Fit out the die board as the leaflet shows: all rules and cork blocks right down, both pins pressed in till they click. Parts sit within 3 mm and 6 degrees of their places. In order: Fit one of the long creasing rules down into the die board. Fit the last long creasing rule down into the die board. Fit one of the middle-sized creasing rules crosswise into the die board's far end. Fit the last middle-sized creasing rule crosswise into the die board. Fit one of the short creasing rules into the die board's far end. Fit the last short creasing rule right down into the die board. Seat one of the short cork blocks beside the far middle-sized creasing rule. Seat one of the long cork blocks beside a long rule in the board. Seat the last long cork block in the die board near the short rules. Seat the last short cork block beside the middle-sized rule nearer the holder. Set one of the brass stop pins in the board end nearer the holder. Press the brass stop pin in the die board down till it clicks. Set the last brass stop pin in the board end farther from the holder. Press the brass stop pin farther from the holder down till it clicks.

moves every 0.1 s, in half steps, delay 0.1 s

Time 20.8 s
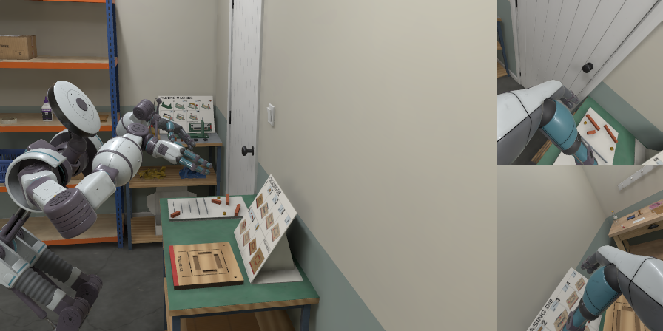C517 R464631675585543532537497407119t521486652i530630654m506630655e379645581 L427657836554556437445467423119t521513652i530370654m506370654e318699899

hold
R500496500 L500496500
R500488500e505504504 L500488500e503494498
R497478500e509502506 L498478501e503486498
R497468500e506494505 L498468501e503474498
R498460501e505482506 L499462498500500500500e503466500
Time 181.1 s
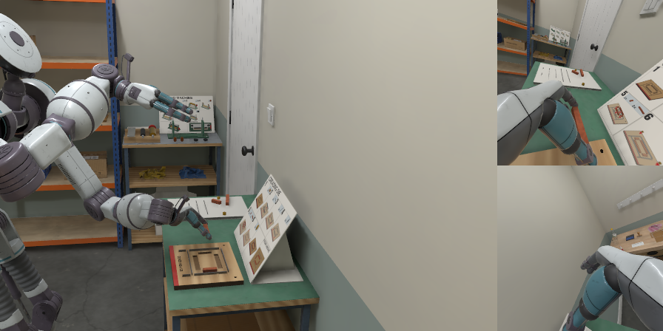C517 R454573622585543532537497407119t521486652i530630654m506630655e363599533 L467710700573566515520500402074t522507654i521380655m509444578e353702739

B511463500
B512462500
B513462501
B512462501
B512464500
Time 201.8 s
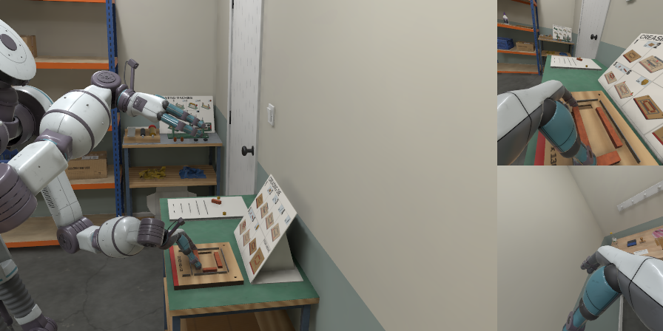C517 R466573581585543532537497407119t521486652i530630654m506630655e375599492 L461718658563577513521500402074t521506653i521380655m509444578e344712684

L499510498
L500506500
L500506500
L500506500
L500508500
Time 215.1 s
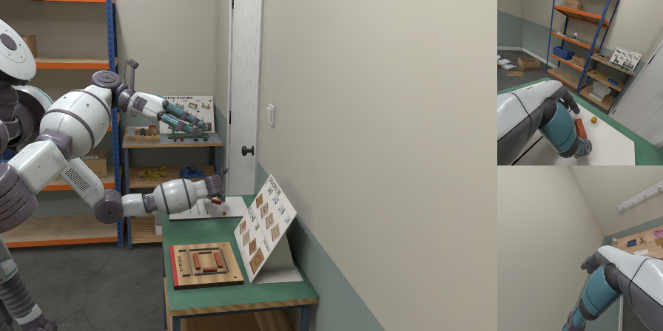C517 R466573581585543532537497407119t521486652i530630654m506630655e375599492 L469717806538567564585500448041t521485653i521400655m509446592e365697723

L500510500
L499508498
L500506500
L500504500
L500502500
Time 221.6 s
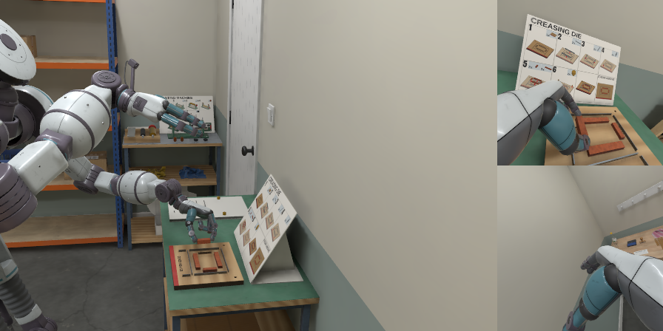C517 R466573581585543532537497407119t521486652i530630654m506630655e375599492 L467710680517567428403500477028t521476653i522410655m509445579e332685771

L501516502
L501508502
hold
hold
hold
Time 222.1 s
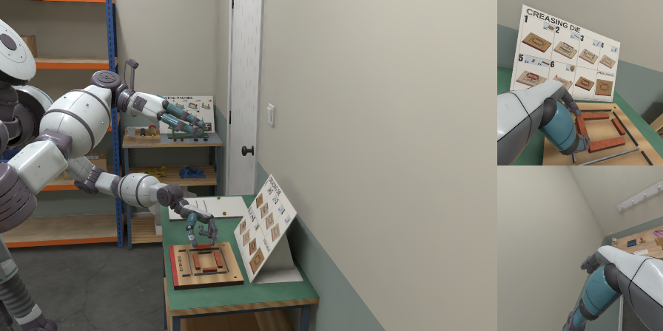C517 R466573581585543532537497407119t521486652i530630654m506630655e375599492 L467714679516567427402500479028t521476653i522410655m509445579e333685770

hold
Lt502492499m500499500
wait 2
L500502500
L503506498
L506510498503500500500
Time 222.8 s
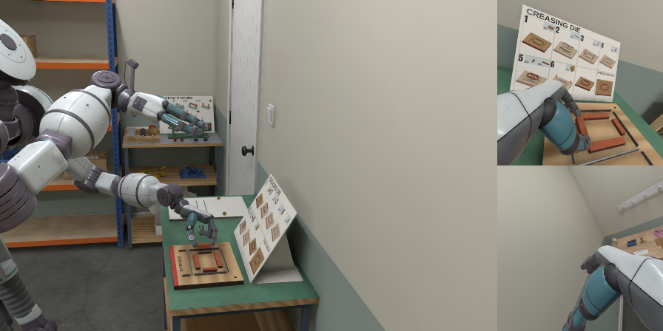C517 R466573581585543532537497407119t521486652i530630654m506630655e375599492 L467714679516567427402500479028t522476653i522410655m509444579e333685770

L506510498
L504510499
L500512500500498500500
L500512500
L500512500
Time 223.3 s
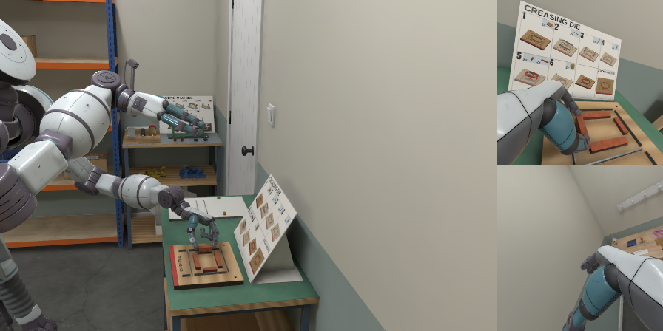C517 R466573581585543532537497407119t521486652i530630654m506630655e375599492 L468716679516568428402500478028t522476653i522410655m509444579e334686769

L500510500t500493499
L500508500
L500506500
L500504500
L500506500
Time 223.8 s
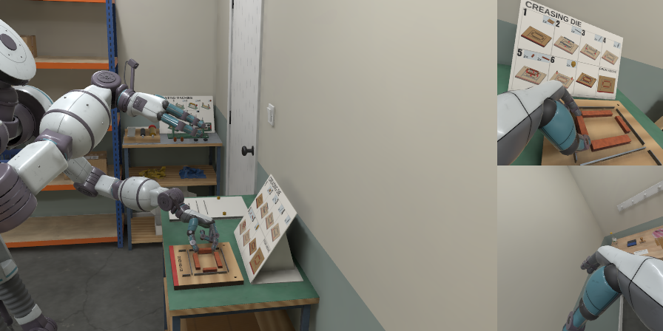C517 R466573581585543532537497407119t521486652i530630654m506630655e375599492 L468719679516567428402500478028t522476653i522410655m509444579e333687768

L500506500
L500506500
hold
hold
Lt499494500i501506499
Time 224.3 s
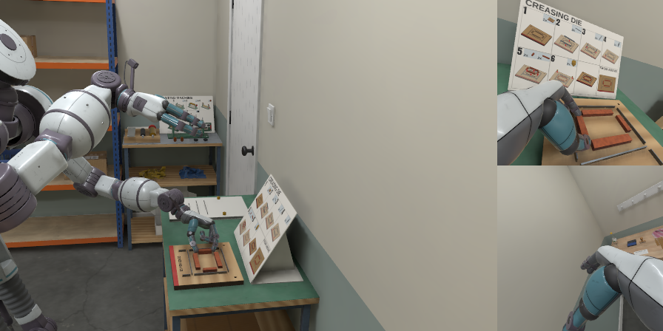C517 R466573581585543532537497407119t521486652i530630654m506630655e375599492 L468720679516567428402500478028t522476653i522410655m509444579e333687768

Lt499498500i500502500
L500500500t500501500i500499500
hold
Lt500501500
Lt500501500i500499500
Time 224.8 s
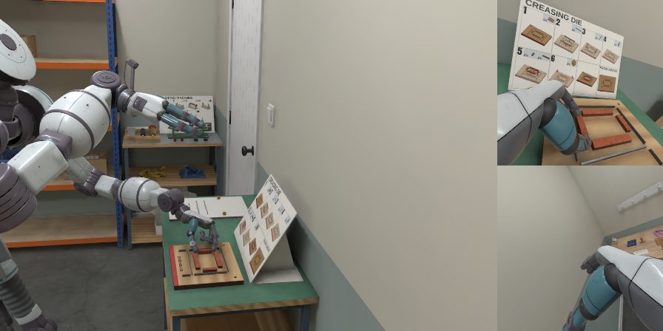C517 R466573581585543532537497407119t521486652i530630654m506630655e375599492 L468720679516568428402500478030t523478653i522409655m509444579e333687768

Lt500503500i500497500
Lt499507500i499493500m500501503
Lt499507500m500500507
Lt499506500i500497500m500500507
Lt499504500m500500508
Lm500501506
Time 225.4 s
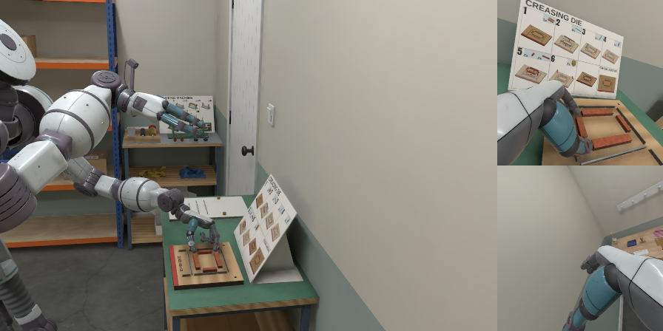C517 R466573581585543532537497407119t521486652i530630654m506630655e375599492 L468720679516567428402500478040t522484653i521402655m509445585e333687768

Lt498501500m500501505
Lt498500500
Lt498499500m500500502
hold
L500494500t498498500
L500486500
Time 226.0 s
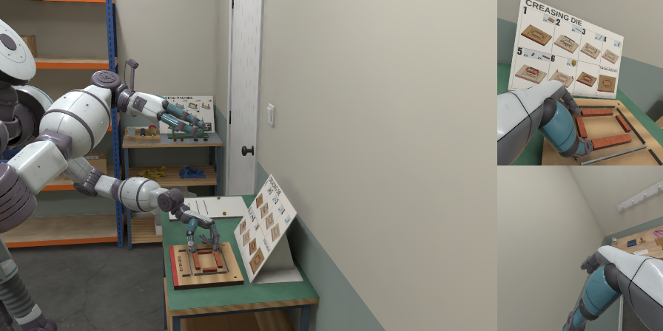C517 R466573581585543532537497407119t521486652i530630654m506630655e375599492 L468720679516567428402500478041t522485653i522402655m509446593e333687768

L500476500e506488511
L500472500t501498500e507488512
L500476500t501497500
L499484498t501498500
hold
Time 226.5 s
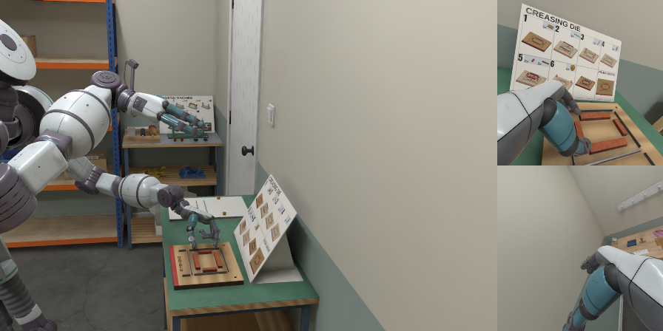C517 R466573581584543532537497407119t521486652i530630654m506630655e375599492 L468714679516568428403500478037t521482653i522402655m509446593e334685770

hold
hold
Li499499500
Lt500506501i499492501
Lt500518501i499480500
Lt501524500i501475499
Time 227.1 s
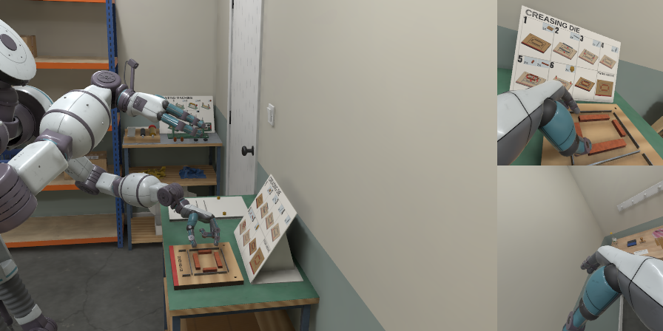C517 R466573581585543532537497407119t521486652i530630654m506630655e375599492 L468713679516568428402500478044t521486654i521397656m509446593e334685770

Lt500523498i501478497
Lt500515497
hold
hold
hold
